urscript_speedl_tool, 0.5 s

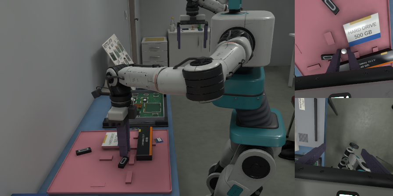R 232 284 1538, 0 100 0, 100 0 -4, 128. L -94 486 810, 0 100 0, 21 0 98, 24. Base. Camera 503, -1 35 94, 100 4 0

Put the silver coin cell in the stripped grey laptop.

speedl(in_tool([0.000, 0.000, 0.000, 0.00, 0.00, 0.00]), a=5) # right
rq_move(0) # right
speedl(in_tool([0.000, 0.001, -0.020, 0.00, 0.00, 0.00]), a=5) # left
rq_move(221) # left
set_base([0.000, 0.000, 0.000])
